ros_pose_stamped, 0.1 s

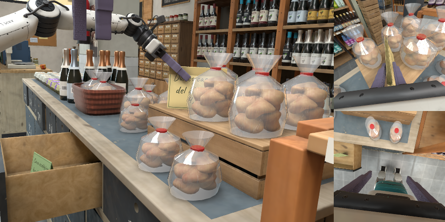R 301 43 1231, 0 0 -100, 0 -100 0, 128. L 736 360 1123, 63 -43 -64, -57 -82 0, 24. Camera 137 -501 1205, 51 84 -19, 86 -51 5
right_pose: {position: {x: 0.3014, y: 0.0434, z: 1.2306}, orientation: {x: -1.000, y: 0.000, z: -0.001, w: 0.001}}
right_gripper: {position: 0.1280}
left_pose: {position: {x: 0.7357, y: 0.3600, z: 1.1230}, orientation: {x: 0.865, y: -0.269, z: 0.404, w: 0.125}}
left_gripper: {position: 0.0239}

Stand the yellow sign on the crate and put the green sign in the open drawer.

right_pose: {position: {x: 0.3016, y: 0.0435, z: 1.2306}, orientation: {x: -1.000, y: 0.000, z: -0.001, w: 0.001}}
left_pose: {position: {x: 0.7358, y: 0.3601, z: 1.1223}, orientation: {x: 0.866, y: -0.269, z: 0.403, w: 0.125}}
left_gripper: {position: 0.0399}
